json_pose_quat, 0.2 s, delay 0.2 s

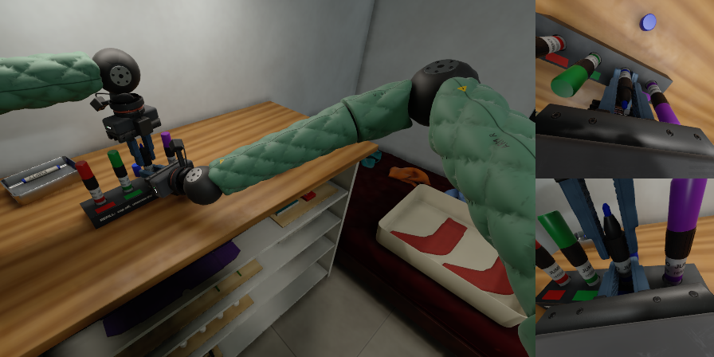R 700 311 57, 53 83 -17, 84 -54 0, 20. L 698 308 98, 0 0 -100, 86 -52 0, 24. Base. Camera 149 3 437, 80 -1 -59, -1 -100 0
{"right": {"position": [0.700, 0.311, 0.057], "rotation": [0.309, -0.671, -0.370, -0.564], "gripper": 0.020}, "left": {"position": [0.698, 0.308, 0.098], "rotation": [0.002, -0.871, -0.492, 0.000], "gripper": 0.024}, "base": [0.000, 0.000, 0.000]}

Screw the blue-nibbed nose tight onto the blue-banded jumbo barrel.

{"right": {"rotation": [0.309, -0.670, -0.370, -0.564], "gripper": 0.001}, "left": {"position": [0.698, 0.309, 0.098], "rotation": [0.002, -0.989, -0.148, 0.000], "gripper": 0.000}}
